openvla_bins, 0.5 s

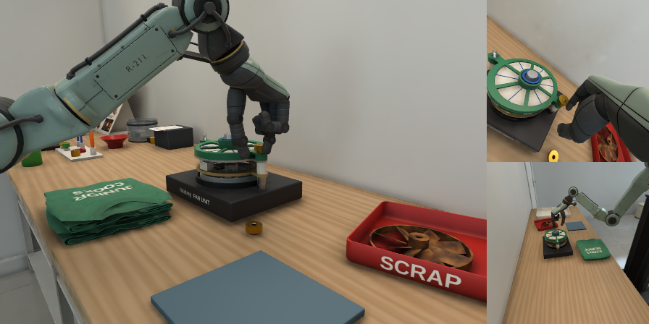R 23 -28 655, 2 97 25, 77 -17 62, 20, tips 19 29 148, 20 84 150, 8 53 90, -13 48 80. Base. Camera 269, -2 -97 -24

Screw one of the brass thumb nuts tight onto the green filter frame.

108 125 143 128 128 128 42 128 128 128 128 127 128 128 128 128 128 128 128 128 128 128
